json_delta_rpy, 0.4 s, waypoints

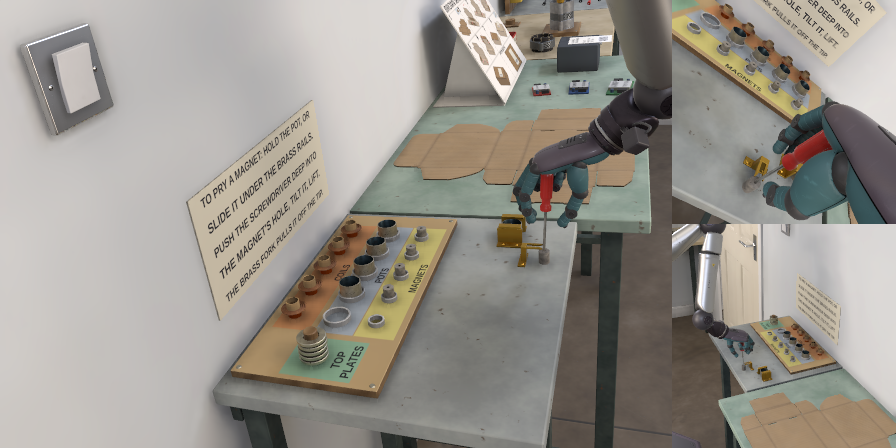R 424 -148 71, 17 2 -98, 98 9 17, 30, tips 16 24 125, 23 69 125, 6 70 125, -10 41 63, -22 39 57. Base. Camera 242 772 554, 46 -77 -44, -88 -44 -15

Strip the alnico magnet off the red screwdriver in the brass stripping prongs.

{"arm": {"position": {"x": 6.2, "y": -0.6, "z": 27.1}, "rotation": {"roll": -3.6, "pitch": 7.6, "yaw": -0.2}, "thumb": {"thumb_x": 0.0, "thumb_y": 0.1, "thumb_z": 0.0}, "index": {"index_x": 0.0, "index_y": 0.3, "index_z": 0.3}, "middle": {"middle_x": -0.2, "middle_y": 0.2, "middle_z": 0.0}, "ring": {"ring_x": 0.0, "ring_y": 0.1, "ring_z": 2.8}, "little": {"little_x": 0.1, "little_y": 0.0, "little_z": 2.5}}, "base": {"forward": -0.3, "left": -0.4, "turn_left": 0.0}}
